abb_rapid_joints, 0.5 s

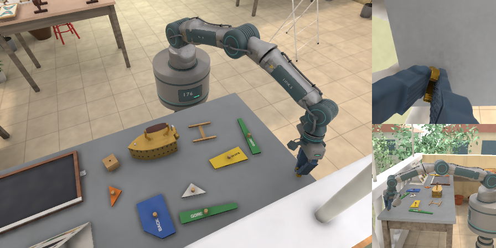R joints -19 69 42 -13 58 -43, 816 215 52, 25 -11 -96, -89 37 -28, 7. Torso joints 151. Base. Camera 1075 -297 793, -64 18 -75, 32 95 -4
MoveAbsJ [-18.5,68.5,41.9,-12.6,57.7,-43.2], vmax, fine, tool0;
g_MoveTo 6.7;
Set_torso [150.9];
Set_base [0.0,0.0,0.0];

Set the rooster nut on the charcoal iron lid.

MoveAbsJ [-16.8,57.9,43.2,-10.2,67.0,-49.5], vmax, fine, tool0;
g_MoveTo 0.0;
